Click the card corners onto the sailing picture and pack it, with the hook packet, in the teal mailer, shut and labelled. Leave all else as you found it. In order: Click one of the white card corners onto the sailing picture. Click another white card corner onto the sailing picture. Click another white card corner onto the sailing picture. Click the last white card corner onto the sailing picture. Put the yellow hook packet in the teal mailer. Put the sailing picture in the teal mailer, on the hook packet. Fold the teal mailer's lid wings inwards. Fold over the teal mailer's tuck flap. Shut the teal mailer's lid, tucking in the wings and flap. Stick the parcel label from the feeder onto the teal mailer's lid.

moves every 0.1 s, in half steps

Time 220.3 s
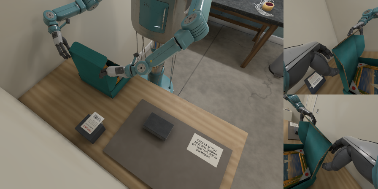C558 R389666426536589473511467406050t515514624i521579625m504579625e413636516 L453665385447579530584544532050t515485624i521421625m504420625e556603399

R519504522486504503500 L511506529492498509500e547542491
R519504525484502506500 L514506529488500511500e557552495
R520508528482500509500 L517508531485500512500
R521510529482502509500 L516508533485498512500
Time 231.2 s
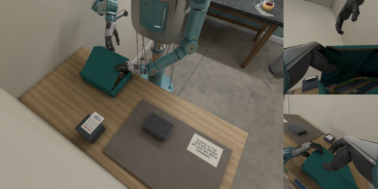C558 R458663440521595478461487409050t515514624i521579626m504579625e422652529 L460691418405531498527587542017t515470624i522438626m504438626e573673452

R484486502493524503500e487484494
R488490499494516501500e491488496
R493494500497510501500e495494497
hold
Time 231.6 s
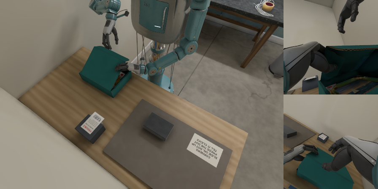C558 R455660440516594471447483417050t515514624i521579626m504579625e420650528 L460691418405531498527587542017t515470624i522438626m504438626e573673452

hold
hold
R500536500
R498570499
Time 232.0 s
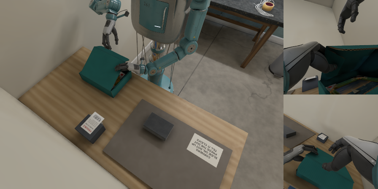C558 R455661440515594470446483417050t515514624i521579626m504579625e420651529 L460691418405531498527587542017t515470624i522438626m504438626e573673452

R499580502499498502500
R499566502
R500556500496500502500
R501546498
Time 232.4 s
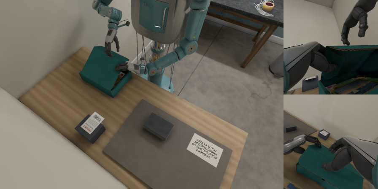C558 R454676440515594470447482417050t515514624i521579626m504579625e423654536 L460691418405531498527587542017t515470624i522438626m504438626e573673452

R500528500
R500510500
hold
hold
Re494496498 L502502497499496497500t500499500i500501500m500501500
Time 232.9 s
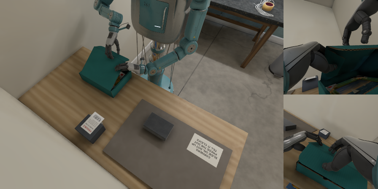C558 R454681440514594469447481417050t515514624i521579626m504579625e425656538 L460691418405531498527587542017t515470624i522438626m504438626e573673452

L509502494499494497500t500501500i500501500m500501500
L520502489498490496500i500499500m500499500
L530502484495486494500t500501500i500499500m500499500
L542502478494482491500t500501499i500498499m500498499
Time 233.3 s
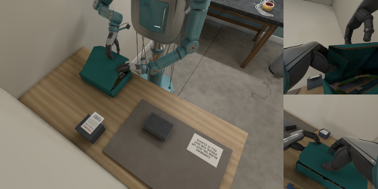C558 R454681440514594469447481417050t515514624i521579626m504579625e424655538 L463692416406534491527587542022t515472625i522435626m504435626e576674455

R500500500 L550498473493478488500t500502499i500498499m500498499
L557486469492474487500t500508500i499491499m500492499
L554474464491474484500t500513500i499486499m500487500
L516472451491486474500m500488500
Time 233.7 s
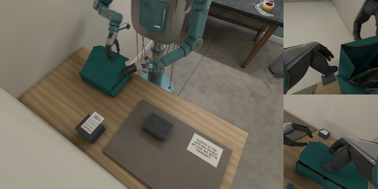C558 R454681440514594469447481417050t515514624i521579626m504580625e424655538 L474689409413542474528586542036t515479624i521427625m504428625e584675463

L471482439493500461500i500493500
L435502429494512452500
L421522427496516449500
Rm501499500 L416530428495518446500i500501500
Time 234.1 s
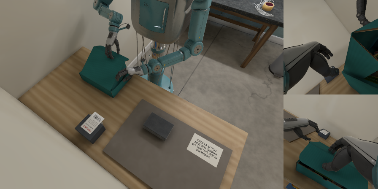C558 R454681440514594469447481417051t515514624i521579626m504580625e424655538 L464690395428565475556575535050t515485624i521420625m504421625e578670443

L418536432497518447500
L433546442497516454500
Rm500498500 L449558461499510466500
L468562483498506482500
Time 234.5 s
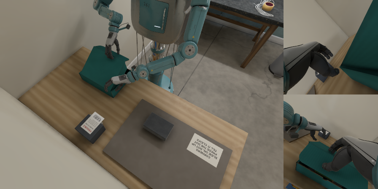C558 R454681440514594469447481417051t515514624i521579626m505580625e424655538 L452699385448583480579556527050t515486624i521421625m504421625e560653420

L482558502
L492550509
L494538508
L497520505
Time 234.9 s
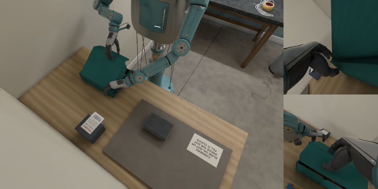C558 R454681440514594469447481417051t515514624i521579626m504580626e424655538 L448711384452585480582552525050t515486624i521421625m504421625e552652423

hold
hold
L500500500
Rm499498500
hold
Rm499498499
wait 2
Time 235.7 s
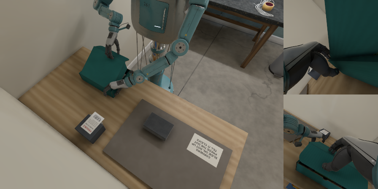C558 R454681440514594469447481417050t515514624i521579626m504579625e424655538 L448712385452585480582552525050t515486624i521421625m504421625e551652424

L504506508501500498500
R500502500497500501500m500499500 L509512516
R496504495488502507500 L509512518
R492508490479502513500 L509508516
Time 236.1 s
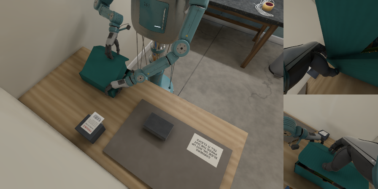C558 R454681439511593464447475419050t515514624i521579626m504578625e424656539 L449714388452586481582551526050t515486624i521421625m504421625e553654425

R490514486474500516500m501500501 L506504509
R490520483474500516500t500501501m501501501
R491526484482500512500
R493530488487500508500t499503501m500501500
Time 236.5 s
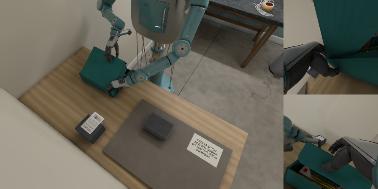C558 R452684436503587451450459423053t515511625i521579626m504579626e428659543 L450714388452586481582551526050t515486624i521420625m504421625e554656426

R498536496486500510500
R503540507482502512500t500505500e531518529
R507542512479502513500t500506500
R507542512478500514500
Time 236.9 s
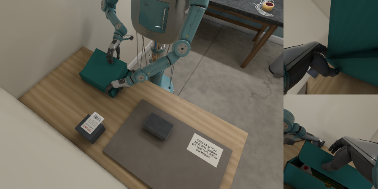C558 R452692437497581442453447429052t515512625i521579626m504579626e434662549 L450714388453586481582551526050t515486624i521420625m504421625e554655426

R508542510478500514500t499506499 Li500501501
R509538511482502512500 Li500502501
R515522517495504511500t499505499
R518508524506508509500
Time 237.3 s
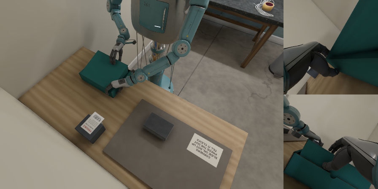C558 R455698440488575435459436435048t515517624i521579626m504580626e443666554 L450714388452586481582551526050t515486624i521420626m504421625e554655426

R515504525509508504500 L502502501
R510512524508506503500t500498500
R501524523506504502500t500497500 Li500502499
R491532520m500497499
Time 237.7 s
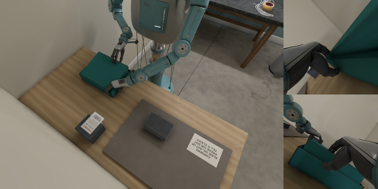C558 R456702445484578439457439433050t515516624i521579626m504582626e446666557 L450714388452586481582551526050t515486624i521420626m504421625e554656426

R485534519m500496499 Li500503499
R484534516e493494507
R484534513
R485532512 Li501502500
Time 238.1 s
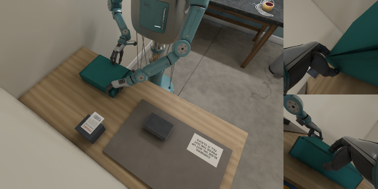C558 R453709448484578439457439433049t515515624i521579626m504579625e445665559 L450714388453586481582551526050t515486624i521421625m504421625e554656426

R490520508m499498500
hold
R497502501500500500500
hold
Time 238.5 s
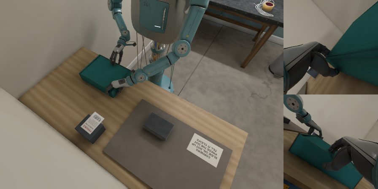C558 R452710449484577439457439434049t515515624i521579626m504579625e445665559 L450714388453586481582551526050t515486624i521421625m504421625e554655426

hold
hold
R500478500 L501462498t501495500i500501500m500505500
R500452500 L501424498i499500500
R500430500t501499500m501500500 L504400505i500499500m500505500
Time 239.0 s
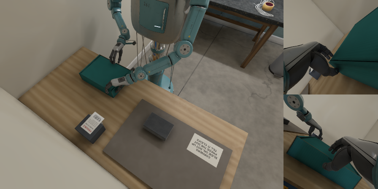C558 R452707449484577439457439434049t515515624i521579626m504578625e443664560 L450709388453586481582551526047t515484624i521422625m504423625e558655423

R502426501m501501500 L506408516t500501500m500505500
R500450500 L503442514m500505500
Rm500501500 L501478506t500491499i500507500m500503499
R498498499 Lt500498500i500502500m500502500
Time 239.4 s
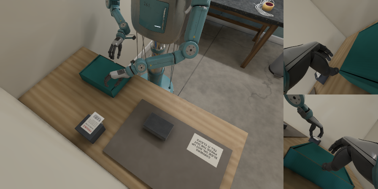C558 R452695449484578439457439433050t515514624i521579626m504579625e441662561 L451694391453586481582551526043t515483624i521421625m504429625e564654421

Lt500496500i500505500
Lt500498500i500504500
Lt500497501
Li500504500
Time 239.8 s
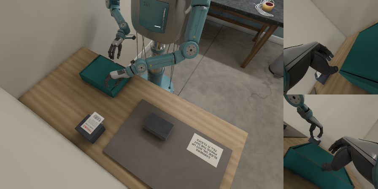C558 R452695449484577439457439434050t515514624i521579626m504579625e441662561 L451694390453586481582551526033t515477624i521428625m504430625e564654421

Lt501490498i500507499m500504499
Lt500499500i500501500m500501500 B502499496
Lt500501500i500501500 B507497484
Lm500498500 B514494467
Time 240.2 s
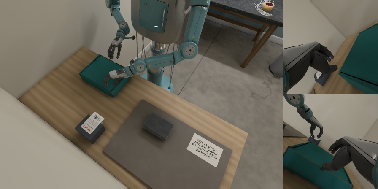C558 R450695450483577439456439434050t515514624i521579626m504579625e441662562 L448694391452586482582551524027t515473624i521431625m504432625e561654419

B520490451
B525488440
B527487435
B527487435
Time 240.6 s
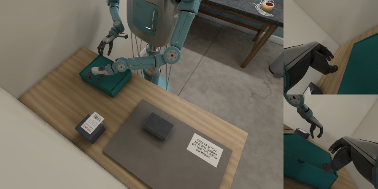C558 R433695457475578442447439442050t515514624i521579626m504579625e441662571 L423694400450586489585551512029t515475624i521431625m504431625e535654410

B525488440
B521491450
L502500501 B515494464
B507497481
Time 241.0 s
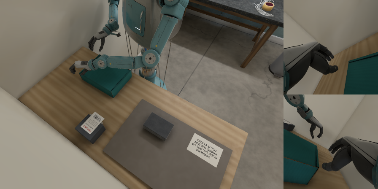C558 R414696470465578448437439452050t515514624i521579626m504579625e442662579 L394694415449586498586551496029t515475624i521431625m504431625e510654405

hold
hold
hold
hold
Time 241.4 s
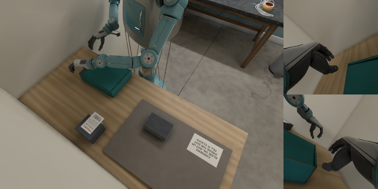C558 R414695471464577448437439453050t515514624i521579626m504579625e443662580 L394694416449586498586551496029t515475624i521431625m504431625e509654405

hold
hold
L504498498500498500500
L519492479500490500500
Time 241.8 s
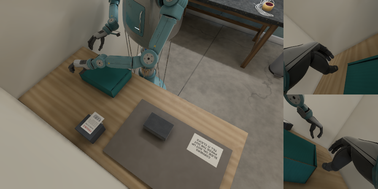C558 R414695471464577448437439453050t515514624i521579626m504579625e443662580 L394694416449586498586551496029t515475624i521431625m504431625e510654405

L538486455503478499500
L559476431503466499500
L573472417503458499500
L578470410502454501500
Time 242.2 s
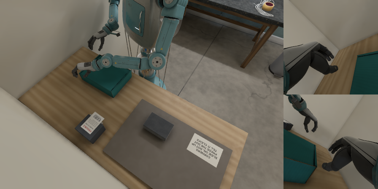C558 R414695470464577448437439453050t515514624i521579626m504579625e443662580 L405690403451586489585551515029t515475624i521431625m504431625e521660407

L579472409502454501500
L579480409499454504500e559522520
L580490407494454508500e555524530
L580502407489454512500e549528545
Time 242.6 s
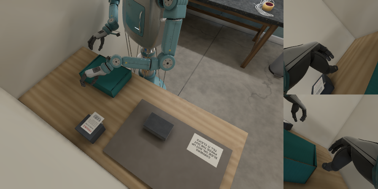C558 R414695470464577448437439453050t515514624i521579626m504579625e443662580 L419685385454585476576552539029t515475624i521431625m504431625e534665411

L581512410487456515500e542532560
L581518410485456519500e529532571
L577520412483458518500e513530577
L563518429485464514500e498522567
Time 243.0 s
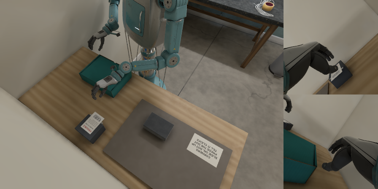C558 R414695471464577448437439453050t515514624i521579626m504579625e443662580 L438687363456575451551566555030t515475624i521431625m504431625e541671424

L546514449490474510500
L522508474494486505500
L507504490
hold
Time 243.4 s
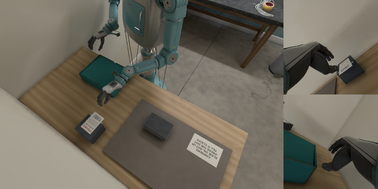C558 R414695471464577448437439453050t515514624i521579626m504579625e443662580 L445689356459571442541571558030t515475624i521431625m504431625e540673430

hold
hold
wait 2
L495524494t500496500i500504500m500504500e495498494
L488550485t501490498i500505499m500503499e485498490
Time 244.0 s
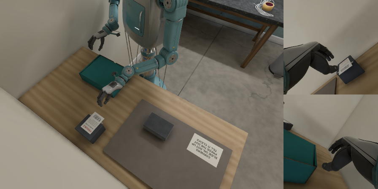C558 R414695471464577448437439453050t515514624i521579626m504579625e443662580 L444691355459571442541571558028t515475624i521432625m504431625e539673430

L484574477t500498500i500501500m500501500e473494479
L479582474t500494499i500503500m500501500e468488466
L477560470t501485495i499510497m500505498e465484462
L478530468t500499500i499500500m500500501
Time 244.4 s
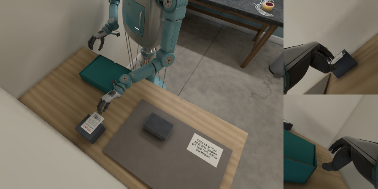C558 R414695470464577448437439453050t515514624i521579626m504579625e443662580 L440705350459571442541571557015t516466623i521437624m504434624e533671424

L479510471t501492498i500505499m500503500
L482504476t499511503i501494502m500499501
L486500481
L492500487
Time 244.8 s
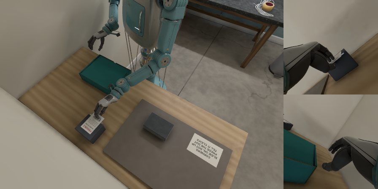C558 R414695470464577448437439453050t515514624i521579626m504579625e443662580 L436707345459571442541571557017t516468624i521437625m504435625e527669420

L496500492
hold
hold
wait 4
L502500501
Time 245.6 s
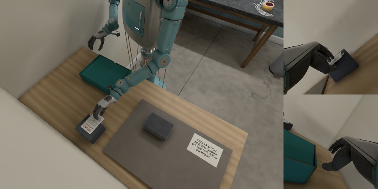C558 R414695470464577448437439453050t515514624i521579626m504579625e443662580 L436707344459571442541571558022t515472624i521435625m504435625e526668419

hold
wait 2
Lt500495500i500504500m500504500
hold
Lt500495500i500504500
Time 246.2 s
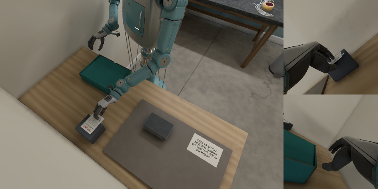C558 R414695470464577448437439453050t515514624i521579626m504579625e443662580 L436707344459571442541571558016t515469624i522437625m504438625e526668419

Lt500496500i500504500m500504500
Lt500496500i500504500m500504500
Lt500496500i500505500m500504500
Lt500496500i500505500m500504500
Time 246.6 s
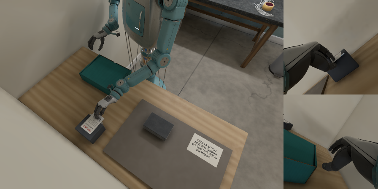C558 R414695470464577448437439453050t515514624i521579626m504579625e443662580 L436707344459571442541571558008t515465624i522441625m504442625e526668419

Lt500495500i500505500m500499500
Lt500498499i499501499m500500499
Lt500494498i499503498m500502499
Lt501493497i499505497
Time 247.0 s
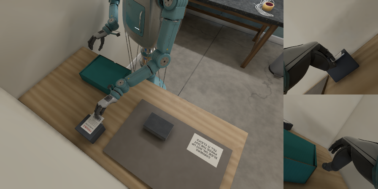C558 R414695471464577448437439453050t515514624i521579626m504579625e443662580 L436706344459571442541571557005t515463625i521443626m504442625e526668419

Li500505498
Lm500503499
hold
Lt500496499
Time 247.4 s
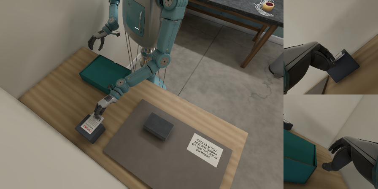C558 R414695471464577448437439453050t515514624i521579626m504579625e443662580 L436706344459570442541571557002t515461623i521444625m504442625e526668419

hold
hold
L501496498
L499490497
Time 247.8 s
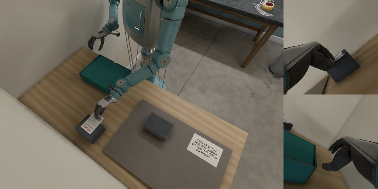C558 R414695471464577448437439453050t515514624i521579626m504579625e443662580 L436706344459570442541571557002t515460623i521444625m504443625e526668419

L498482499
L500474500
L502464504i499504499
L504456508
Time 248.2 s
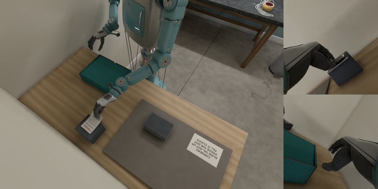C558 R414695470464578448437439453050t515514624i521579626m504579625e443662580 L436701344459571442541571558000t515459623i521446624m504445624e528669420

L508450510i500502500
L510446514
L515436520t500497499m500501500
L520428528i500502499
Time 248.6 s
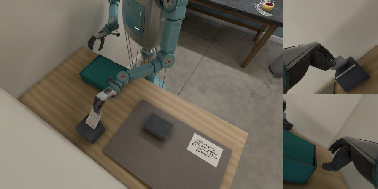C558 R414695470464577448437439453050t515514624i521579626m504579625e443662580 L438689347459571442541571558000t515459623i521447625m504445624e534669419

L519434530
L515450525
L509472511m500502499
hold
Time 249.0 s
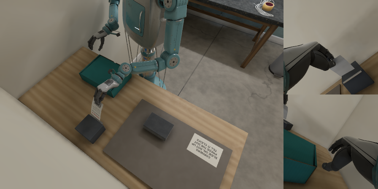C558 R414695471464577448437439453050t515514624i521579626m504579625e443662580 L441679351459571442541571557000t515459623i521447624m504445624e540669418

L500498500
hold
hold
hold
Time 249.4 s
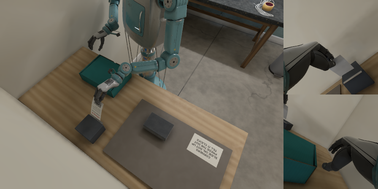C558 R414695471464577448437439453050t515514624i521579626m504579625e443662580 L441678352459571442541571558000t515459623i521447624m504445624e540669418

hold
R500486486506504495500t500505500i500495500m500495500 L503502521501514503500
R500472471512506489500 L502504547498530506500e553492490
R504464459516504484500i500495500m500495500 L503508570499544509500
